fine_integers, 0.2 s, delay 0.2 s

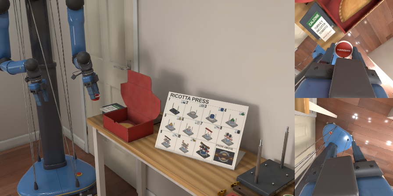R 319 -56 159, 4 16 -99, 68 -73 -9, 50. L 442 223 199, 13 20 -97, 82 -57 0, 56. Base. Camera 2211 -162 841, -87 35 -35, 37 93 -1
31890,-5610,15896,-27942,-10942,-1500,4959,44216,22344,19917,-26669,-13950,-3205,5584,0,0,0

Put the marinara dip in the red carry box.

31972,-5638,15864,-27935,-10937,-1489,4960,44267,22363,19913,-26661,-13944,-3195,5095,5736,-7732,2185
